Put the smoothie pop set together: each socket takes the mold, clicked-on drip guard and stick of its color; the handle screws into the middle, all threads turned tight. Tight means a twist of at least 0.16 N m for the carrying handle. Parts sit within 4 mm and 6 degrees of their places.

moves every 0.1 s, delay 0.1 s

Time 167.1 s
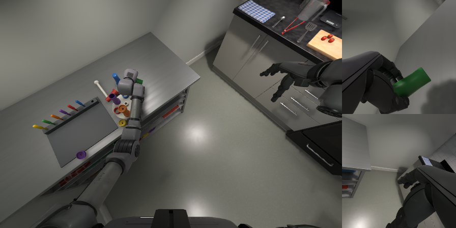C569 R597598318500600500499500600096t515488623i526605624m505606625r484606622l460602603e632526221 L434665376464585539474531408030t515477624i522432625m505431625r488459557l473462553e454636256 E500569

L491487487505503518500r500499499l500499498
L489490485504503518500
L488494485504502518500
L488496484505502519500
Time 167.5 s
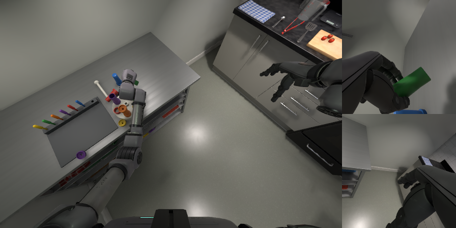C569 R597598318500600500499500600096t515488623i526605624m505606625r484606622l460602603e632526221 L429660370444570545462528412030t515477624i522432625m505431625r488458556l472461552e455641249 E500569

L490498481504503519500r500499499l500499499
L492499480504503519500
L496498479505503518500
L501498478505503518500
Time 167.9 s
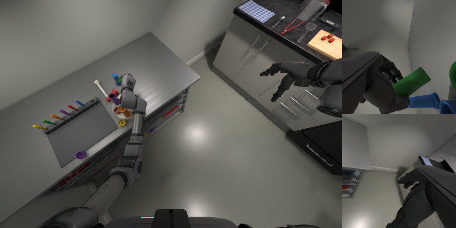C569 R597598318500600500499500600096t515488623i526605624m505606625r484606622l460602603e632526221 L426658362430549552452521415030t515477624i522432625m505431625r488457555l472460551e455647238 E500569

L507498478504503519500
L512498480504502518500
L516498481505502518500
L519498482505503519500
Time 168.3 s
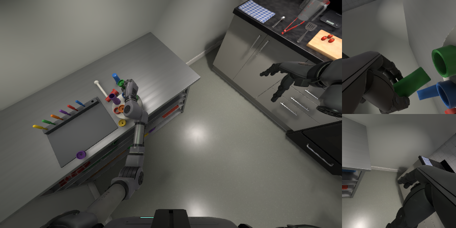C569 R597598318500600500499500600096t515488623i526605624m505606625r484606622l460602603e632526221 L430656353421524557444511418030t515477624i522432625m505431625r488457555l472460551e457650227 E500569

L520498483504503518500
L520499483504503516500
L515503487503502512500
L508506492502502507500
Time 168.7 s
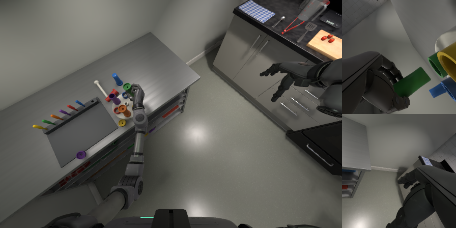C569 R597598318500600500499500600096t515488623i526605624m505606625r484606622l460602603e632526221 L439656346420503560440502420030t515477624i522432625m505431625r488457555l472460551e456652218 E500569

L504504497501501504500
hold
hold
hold
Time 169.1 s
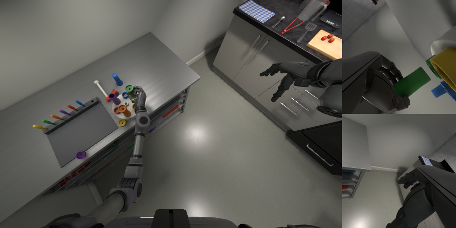C569 R597598318500600500499500600096t515488623i526605624m505606625r484606622l460602603e632526221 L440657345421500561439500421030t515477624i522432625m505431625r488457555l472460551e455652217 E500569

hold
L499502500t501480495
L499504501500500501500
L499506501
L499506500500500501500
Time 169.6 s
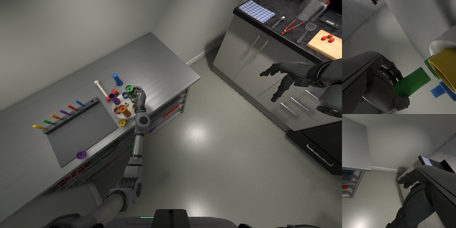C569 R597598318500600500499500600096t515488623i526605624m505606625r484606622l460602603e632526221 L439658346421499561439500421030t515477624i522432625m505431625r488457555l472460551e454652218 E500569

L499506500
L500506500
L500505500
L500506500
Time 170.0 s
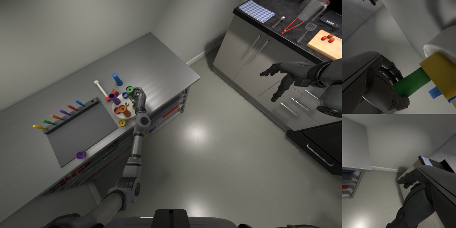C569 R597598318500600500499500600096t515488623i526605624m505606625r484606622l460602603e632526221 L439660346421499561439499421030t515477624i522432625m505431625r488457555l472460551e453652218 E500569

L500506500
L500505500
L500506500
L500506500
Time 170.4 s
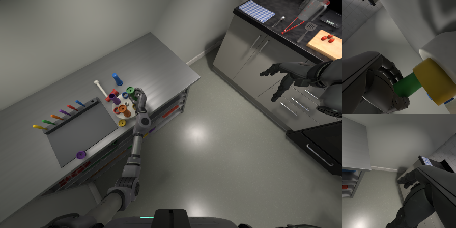C569 R597598318500600500499500600096t515488623i526605624m505606625r484606622l460602603e632526221 L439662345421499561439499421030t515477624i522432625m505431625r488457555l472460551e453652218 E500569

L500505500
L500505500
L500506500
L500505500
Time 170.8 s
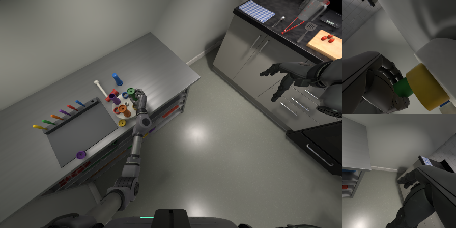C569 R597598318500600500499500600096t515488623i526605624m505606625r484606622l460602603e632526221 L439665346421499561439499421030t515477624i522432625m505431625r488457555l472460551e452652218 E500569

L500504500
hold
L500500500500500500500
L500500499
